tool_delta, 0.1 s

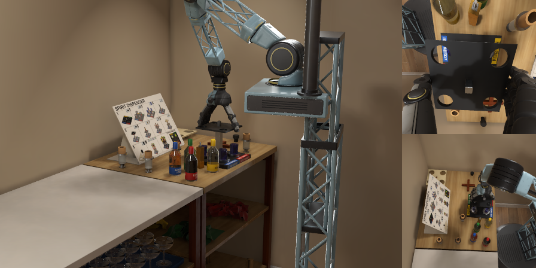R 92 660 2797, 1 100 -2, -84 2 54, 152, tips 0 -94 175, 30 91 177, 0 91 176, -30 91 177. Base. Camera 827, 0 24 97, 100 -1 0

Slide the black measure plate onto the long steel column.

R500500501500500500494t500519507i500489504m500496501r500487504
